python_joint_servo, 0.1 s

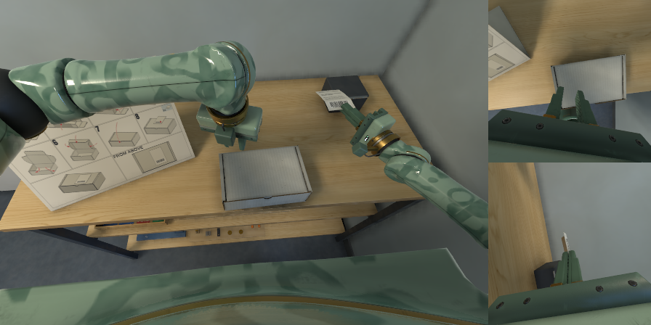R joints 1 50 -19 99 34 11 -84, 527 -325 971, 93 37 -4, 3 2 100, 0. L joints 83 14 -86 107 105 -111 108, 406 -9 1013, 16 -6 -98, -33 -94 0, 24. Torso joints 386. Base. Camera 117 -6 1407, 51 -4 -86, -8 -100 0
right.servo_j([0.025, 0.878, -0.340, 1.730, 0.592, 0.200, -1.468])
right.gripper.move(0.000)
left.servo_j([1.441, 0.253, -1.504, 1.875, 1.838, -1.939, 1.890])
left.gripper.move(0.024)
torso.move(0.386)
base.move(0.000, 0.000, 0.000)

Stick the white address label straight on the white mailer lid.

right.servo_j([-0.146, 0.742, -0.201, 1.917, 0.587, 0.073, -1.552])
left.servo_j([1.419, 0.082, -1.490, 1.652, 1.789, -1.921, 1.823])
